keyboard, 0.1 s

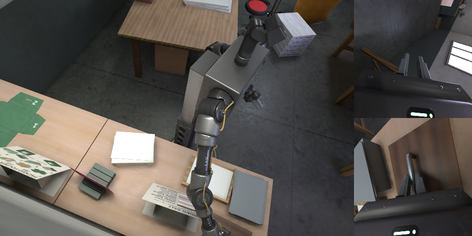R 402 1338 23, 59 81 8, -39 37 -84, 13. L 693 1176 843, 70 50 -50, 41 -86 -29, 22. Base. Camera 1386, 7 85 52, 100 -8 0

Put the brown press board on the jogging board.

R> r11 x13
